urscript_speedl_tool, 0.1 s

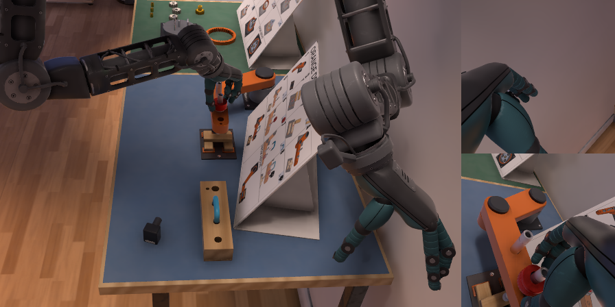R 25 728 1042, 1 100 -1, 67 0 74, 44, tips 15 17 124, 24 76 125, 6 76 125, -10 40 66. L 234 513 394, -7 96 -27, -96 1 29, 96, tips 15 12 123, 21 -106 124, 4 -106 125, -13 -107 122. Camera 1628, 4 65 76, 100 -7 0

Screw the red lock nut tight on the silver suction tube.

speedl(in_tool([0.000, -0.004, 0.001, 0.00, 0.01, -0.04]), a=5) # right
rq_move(138) # right
set_thumb([0.000, 0.000, 0.000]) # right
set_index([0.000, 0.000, 0.000]) # right
set_middle([0.000, 0.000, 0.000]) # right
set_ring([0.000, 0.000, 0.000]) # right
speedl(in_tool([0.000, 0.000, 0.000, 0.00, 0.00, 0.00]), a=5) # left
rq_move(0) # left
set_thumb([0.000, 0.000, 0.000]) # left
set_index([0.000, 0.000, 0.000]) # left
set_middle([0.000, 0.000, 0.000]) # left
set_ring([0.000, 0.000, 0.000]) # left
